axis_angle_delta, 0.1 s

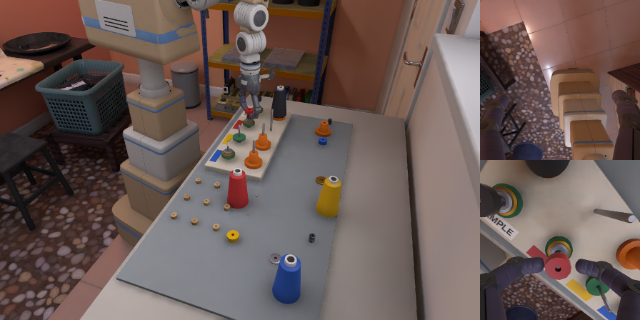R -73 -531 936, 0 0 -100, -54 -84 0, 34, tips 0 -26 130, 0 25 131. L 454 134 1057, 0 0 -100, 0 -100 0, 126, tips 0 75 146, 0 -74 147. Base. Camera -893 -1055 1480, 66 45 -60, 56 -83 0

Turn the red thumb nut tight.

right position: 0.0 0.0 0.0; rotation: 0.00 -0.25 -0.97 0.2; gripper: 2.8; thumb: 0.0 0.5 0.0; index: 0.0 -0.5 0.0
left position: 0.0 0.0 0.0
base: 0.0 0.0 0.0
